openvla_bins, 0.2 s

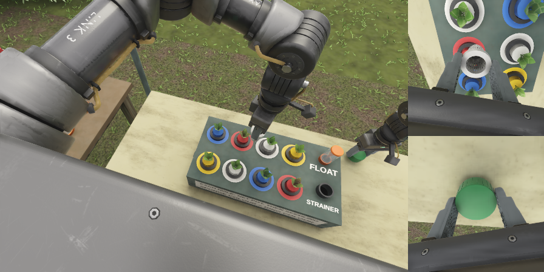R 593 68 752, 0 49 87, -100 1 -1, 53. L 163 -18 577, 0 49 87, -57 72 -40, 39. Base. Camera 725, 0 -49 -87

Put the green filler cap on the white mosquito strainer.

128 128 128 128 128 128 117 128 128 128 128 128 128 85 128 128 128
